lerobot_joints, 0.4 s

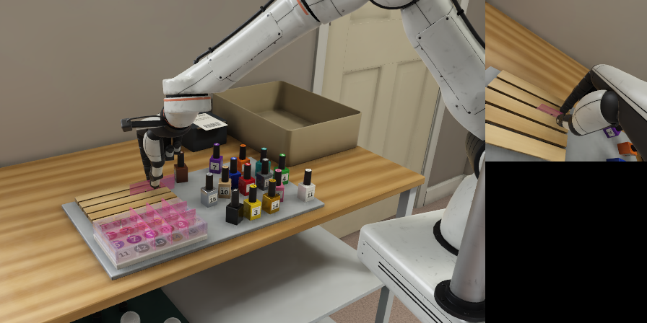R joints -55 34 97 -72 41 87, 543 502 56, 9 2 -100, 99 9 9, 0, tips 21 55 177, 23 79 179, 9 62 105, -14 57 94, -30 55 85. Torso joints 407. Camera -487 717 593, 83 -35 -43, -37 -93 4
{"j1.pos": -54.7, "j2.pos": 33.7, "j3.pos": 96.7, "j4.pos": -72.3, "j5.pos": 40.8, "j6.pos": 87.2, "grip.pos": 0, "thumb_x.pos": 21.4, "thumb_y.pos": 54.8, "thumb_z.pos": 177.0, "index_x.pos": 22.8, "index_y.pos": 79.0, "index_z.pos": 178.6, "middle_x.pos": 9.2, "middle_y.pos": 61.9, "middle_z.pos": 105.1, "ring_x.pos": -14.0, "ring_y.pos": 57.0, "ring_z.pos": 94.0, "little_x.pos": -30.1, "little_y.pos": 55.3, "little_z.pos": 84.7, "t1.pos": 406.9}

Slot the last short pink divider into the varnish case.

{"j1.pos": -54.7, "j2.pos": 32.5, "j3.pos": 96.6, "j4.pos": -70.9, "j5.pos": 41.6, "j6.pos": 85.1, "grip.pos": 0, "thumb_x.pos": 22.4, "thumb_y.pos": 68.8, "thumb_z.pos": 172.4, "index_x.pos": 25.1, "index_y.pos": 64.7, "index_z.pos": 174.1, "middle_x.pos": 9.2, "middle_y.pos": 61.9, "middle_z.pos": 100.1, "ring_x.pos": -14.1, "ring_y.pos": 57.0, "ring_z.pos": 90.0, "little_x.pos": -29.1, "little_y.pos": 55.3, "little_z.pos": 80.7, "t1.pos": 406.9}
